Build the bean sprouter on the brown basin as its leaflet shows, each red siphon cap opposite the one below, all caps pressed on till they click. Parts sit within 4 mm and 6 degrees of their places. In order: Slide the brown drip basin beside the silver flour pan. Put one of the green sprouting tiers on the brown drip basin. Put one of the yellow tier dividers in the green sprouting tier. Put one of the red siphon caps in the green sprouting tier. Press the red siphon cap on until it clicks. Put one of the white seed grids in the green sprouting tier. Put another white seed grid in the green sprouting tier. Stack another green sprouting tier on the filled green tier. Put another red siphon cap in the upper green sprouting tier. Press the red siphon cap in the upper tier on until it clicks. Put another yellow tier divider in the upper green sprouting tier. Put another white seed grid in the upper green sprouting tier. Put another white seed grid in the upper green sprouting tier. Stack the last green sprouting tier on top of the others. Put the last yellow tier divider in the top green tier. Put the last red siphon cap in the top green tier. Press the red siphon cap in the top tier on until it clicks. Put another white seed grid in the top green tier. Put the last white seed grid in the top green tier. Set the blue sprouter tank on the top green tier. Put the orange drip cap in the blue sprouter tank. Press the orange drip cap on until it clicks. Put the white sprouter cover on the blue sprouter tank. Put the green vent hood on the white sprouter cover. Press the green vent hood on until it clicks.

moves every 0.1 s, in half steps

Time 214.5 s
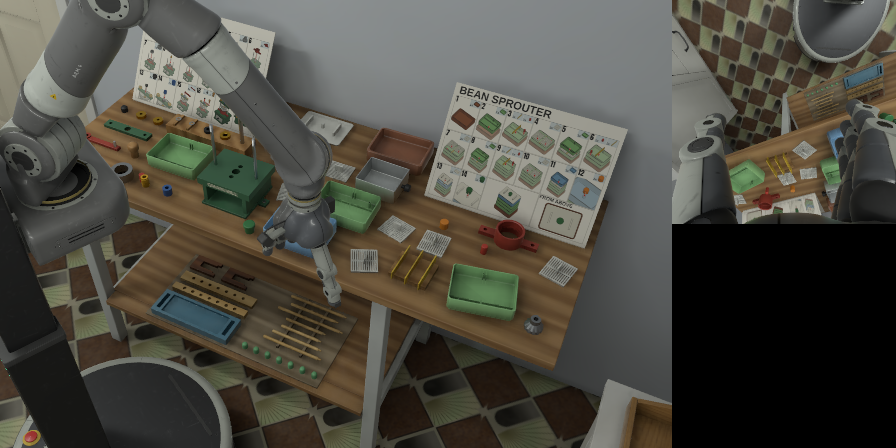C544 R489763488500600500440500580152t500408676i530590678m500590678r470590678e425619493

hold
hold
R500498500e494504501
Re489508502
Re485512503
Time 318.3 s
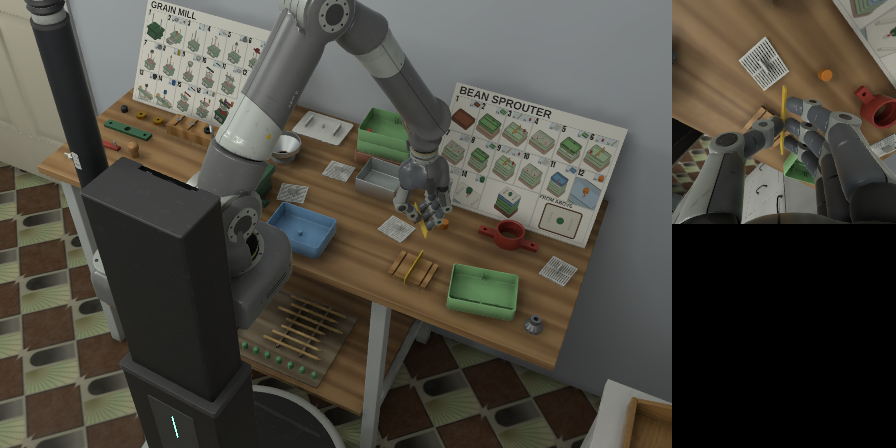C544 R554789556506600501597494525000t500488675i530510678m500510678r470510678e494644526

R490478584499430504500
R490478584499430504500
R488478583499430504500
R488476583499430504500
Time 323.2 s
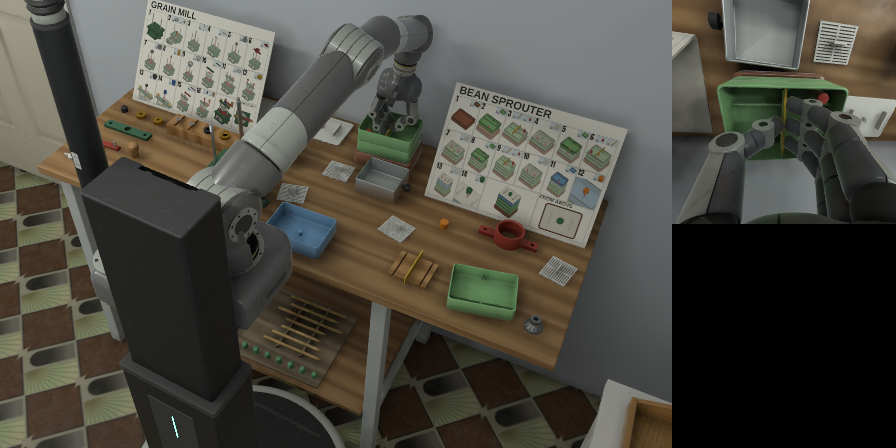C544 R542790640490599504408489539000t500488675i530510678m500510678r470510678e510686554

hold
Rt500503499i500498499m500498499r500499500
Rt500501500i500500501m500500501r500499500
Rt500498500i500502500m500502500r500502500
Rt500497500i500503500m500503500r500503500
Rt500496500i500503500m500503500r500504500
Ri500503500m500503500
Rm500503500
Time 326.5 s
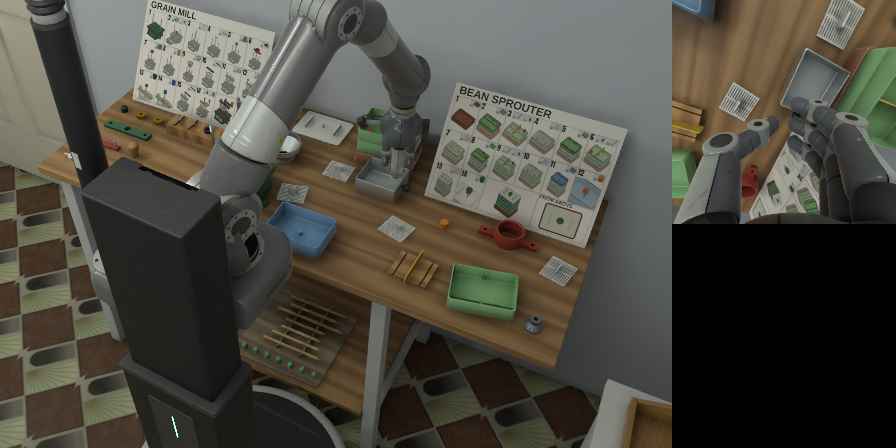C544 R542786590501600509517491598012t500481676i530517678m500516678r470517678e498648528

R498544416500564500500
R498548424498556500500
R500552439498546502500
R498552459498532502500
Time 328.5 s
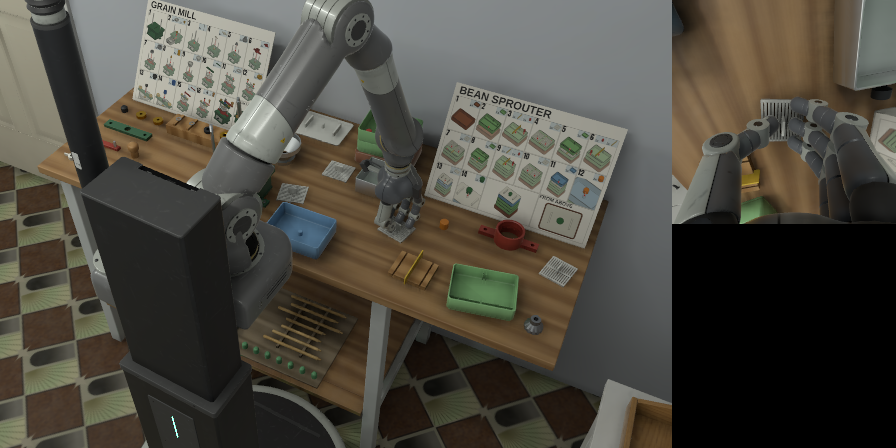C544 R542811570505600506564492576012t500481676i530517678m500516678r470517678e503655534

hold
Rt500504500i500495500m500495500r500495500
Rt500505500i500494500m500494500
Rr500495500
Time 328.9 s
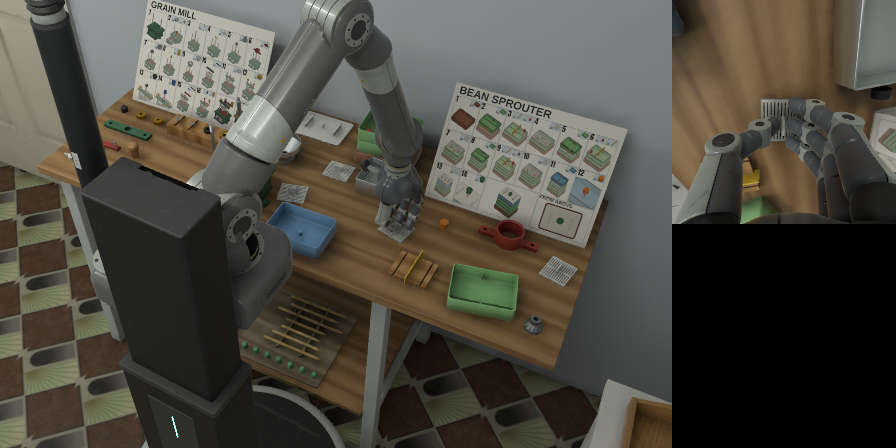C544 R542811570505600506564492576005t500484676i530513678m500512679r470513678e503655534

Rt500505500i500494500m500494500r500494500
Rt500505500i500495500m500495500r500494500
Rt500501499i500499499m500498499r500499499
Rt500503498i500499499m500497498r500500499
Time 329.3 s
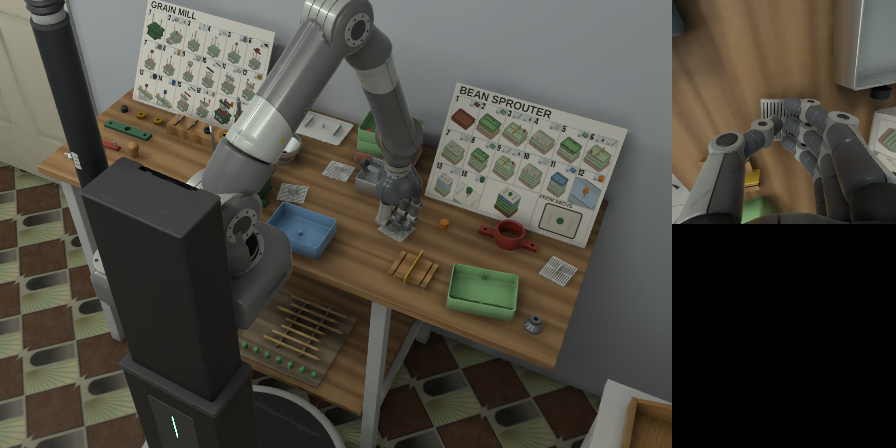C544 R542810570505600506564492576001t500486676i530508678m500510679r470508678e503655534

Rt500506497i500499498m500496497r500500498
R500498500502500498500t500507497i500498499m500495498r500498499
R500482500505500495500i500498499
R500462502507498493500m500494498
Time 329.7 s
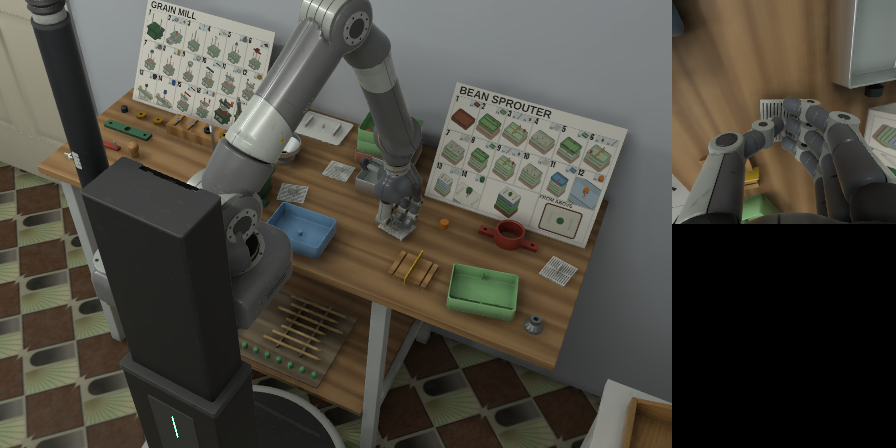C544 R542808570508599509564488576000t500488675i530507677m500511679r470507677e502653533

R497438518507486495500
R497422538505470497500i500499500m500493497
R494422560502456498500
R493430576502446498500
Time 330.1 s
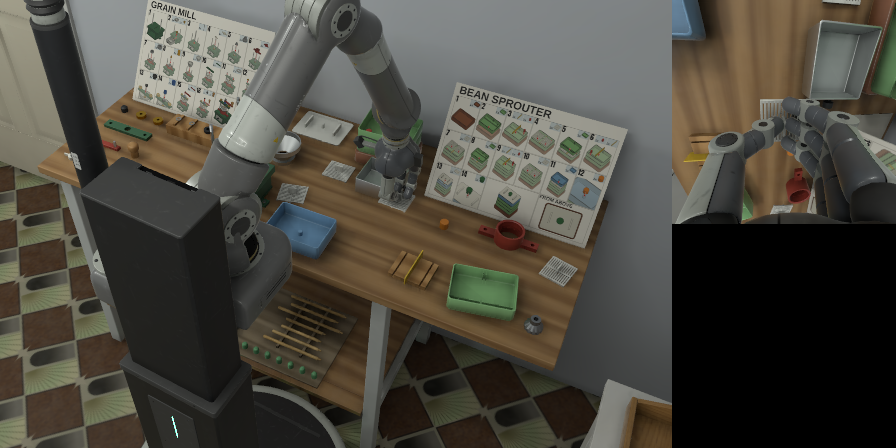C544 R541793578508599514546484587000t500488675i530506677m500511678r470507677e496645525

R496440585502440498500
R495446587504438501500
R493450586504438501500
R495450587506438501500
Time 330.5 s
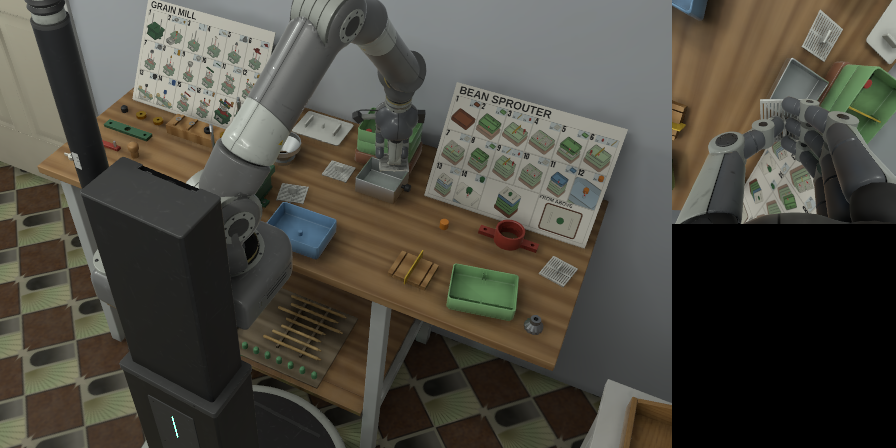C544 R539779600500598519495481598000t500488675i530506677m500511678r470507677e499646524

R493454586506438501500
R495462587506438501500
R495476589504436503500
R494490593504434503500
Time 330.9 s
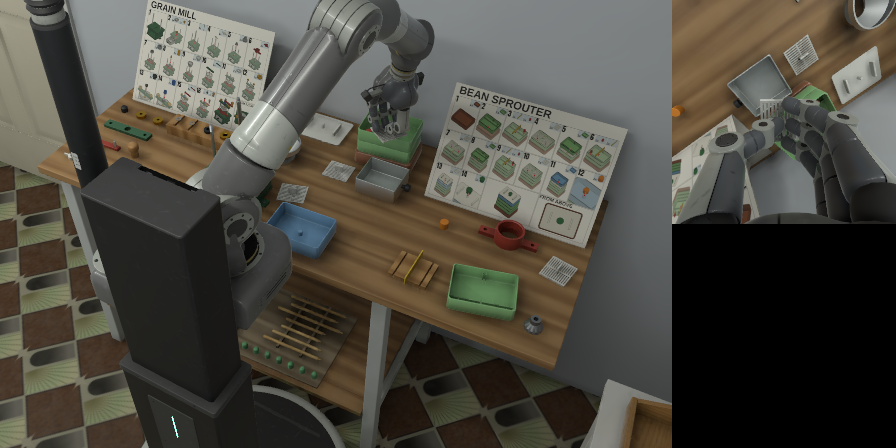C544 R537772619489598518449478583000t500488675i530506677m500511678r470507677e506654528

R494498595506434503500
R495502591506436503500
R494512584504440503500
R496524575504448503500
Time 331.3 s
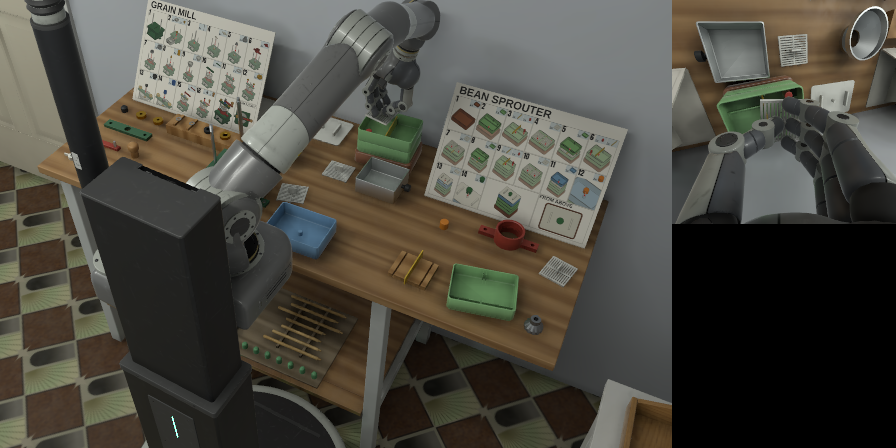C544 R535773638478597513417475550000t500488675i530506677m500511678r470507677e513672542

R496534552504464503500
R498536530502480500500
R500520512502490498500
R499506504
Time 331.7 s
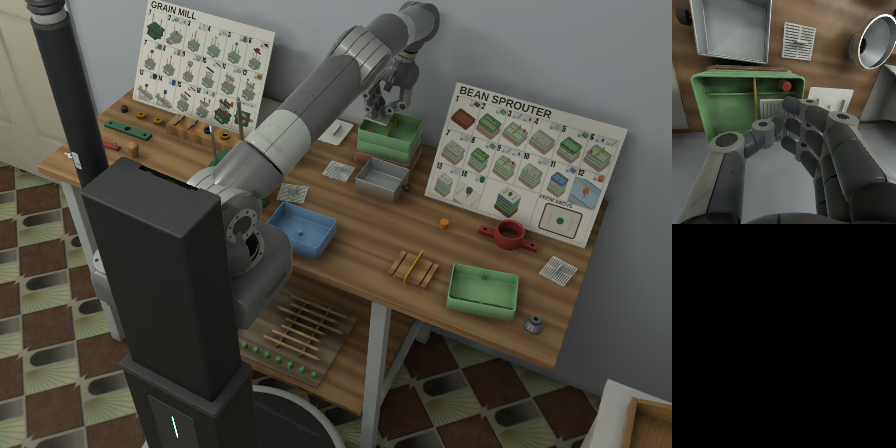C544 R535779644475596510411473537000t500488675i530506677m500511678r470507677e513685551

hold
hold
hold
hold
R502502500498500500500
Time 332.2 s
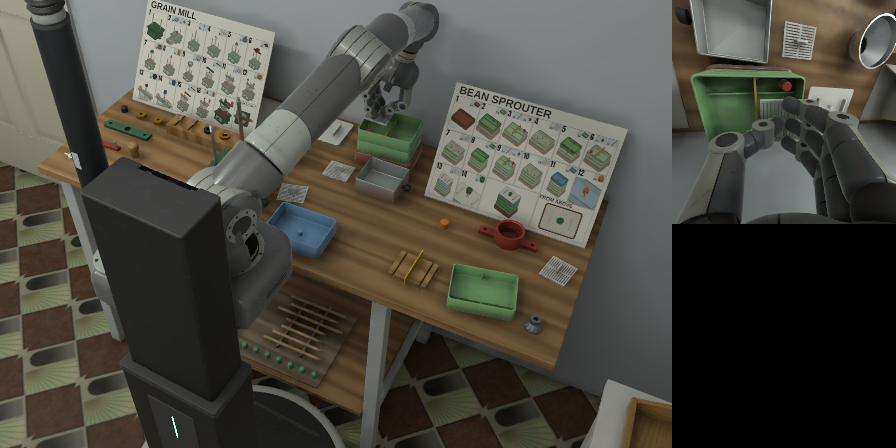C544 R535779644476596511411474537000t500488675i530506677m500511678r470507677e513685550

R502504502
R500506502498500500500
R500506500
R500510500
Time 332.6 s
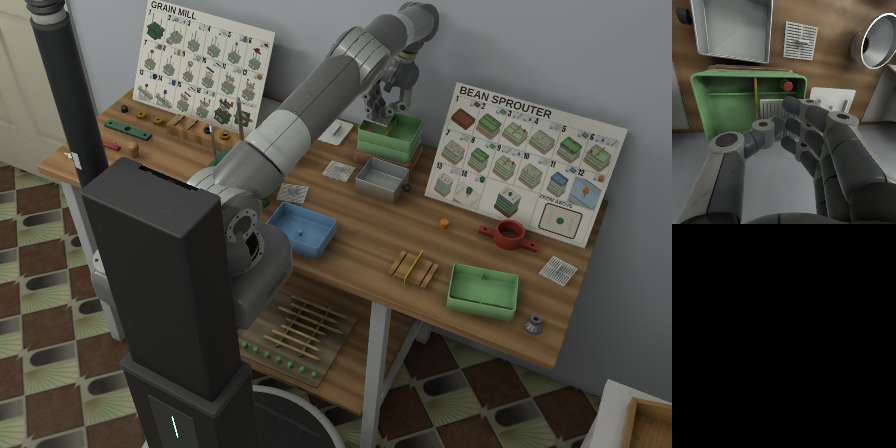C544 R535780645476597509411474537000t500488675i530506677m500511678r470507677e513686552

R500516500
R498518502
R495516503
R497516504
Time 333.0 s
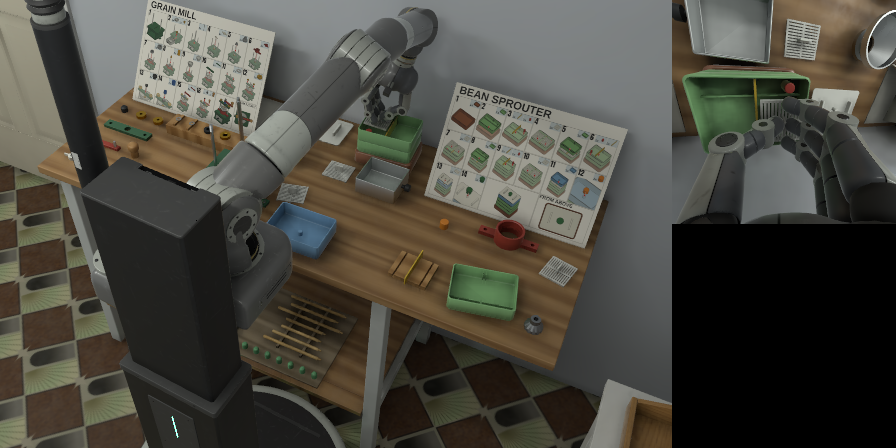C544 R535784645476597509411474537000t500488675i530506677m500511678r470507677e513688552

R500516502
R502514502
R500512502
R500512502
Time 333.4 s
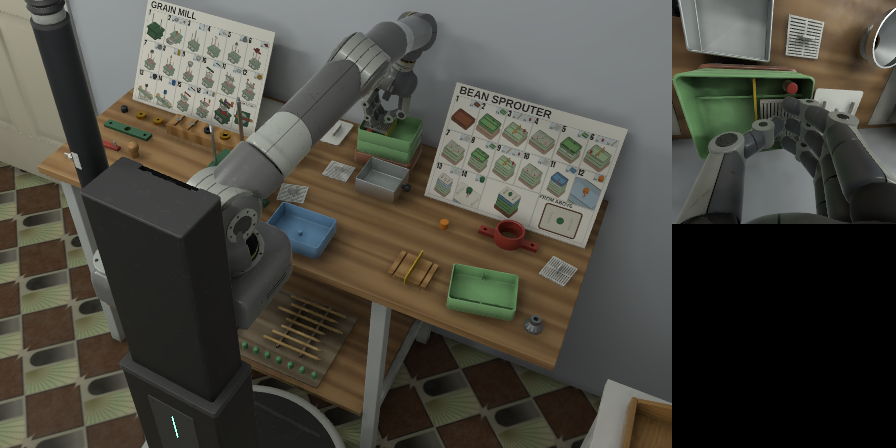C544 R535787645476597509411474538000t500488675i530506677m500511678r470507677e513690553

R500510500
hold
R500500500
hold
hold
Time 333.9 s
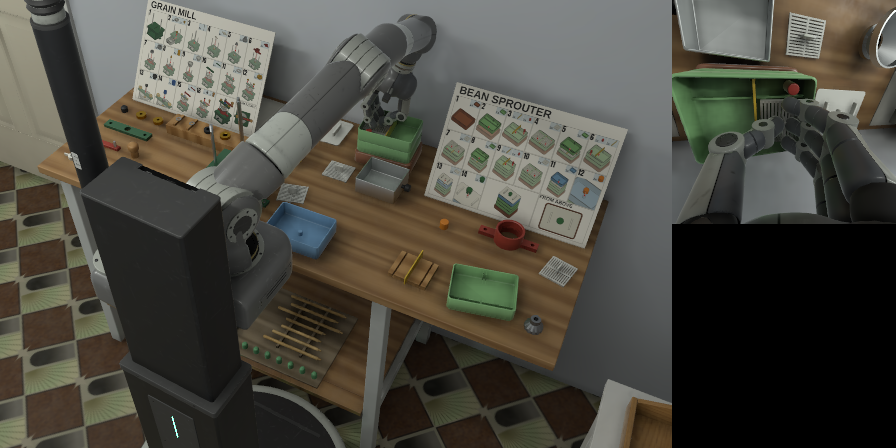C544 R535789646476597509411474538000t500488675i530506677m500511678r470507677e514691553

Rt500503499m500494498
Rt500501500m500498499
Rt500499500i500501500m500501500r500501500
Rt500498500i500503500m500502500r500503500
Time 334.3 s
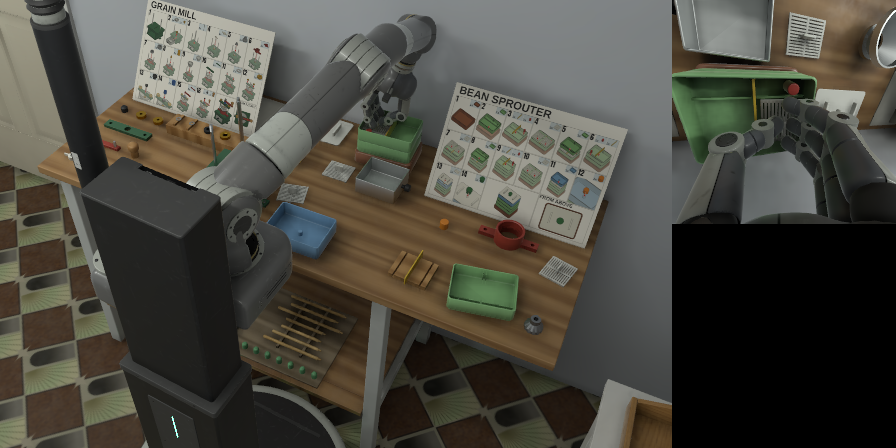C544 R535789646476597509411474537002t500487675i530506677m500512679r470507677e514691553

Rt500497500i500504500m500503500r500504500
hold
Ri500503500m500502500
Ri500504501r500503501
